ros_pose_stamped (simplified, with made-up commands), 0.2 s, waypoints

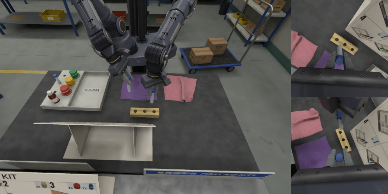R 462 -195 242, 27 41 -87, 83 -56 -1, 21. L 545 -98 210, 0 0 -100, 19 -98 0, 20. Base. Camera 984 -268 747, -61 18 -77, 28 96 1
right_pose: {position: {x: 0.4620, y: -0.1954, z: 0.2424}, orientation: {x: -0.855, y: -0.452, z: -0.224, w: 0.121}}
right_gripper: {position: 0.0205}
left_pose: {position: {x: 0.5447, y: -0.0978, z: 0.2101}, orientation: {x: 0.995, y: 0.096, z: -0.001, w: 0.001}}
left_gripper: {position: 0.0205}
base: {forward: 0.0000, left: 0.0000, turn_left: 0.000}

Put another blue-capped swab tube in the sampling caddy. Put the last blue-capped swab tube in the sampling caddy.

right_pose: {position: {x: 0.4610, y: -0.1973, z: 0.2424}, orientation: {x: -0.855, y: -0.452, z: -0.225, w: 0.122}}
right_gripper: {position: 0.0170}
left_pose: {position: {x: 0.5435, y: -0.0999, z: 0.2105}, orientation: {x: 0.995, y: 0.096, z: 0.000, w: -0.001}}
left_gripper: {position: 0.0168}
base: {forward: -0.0079, left: -0.0273, turn_left: -0.052}
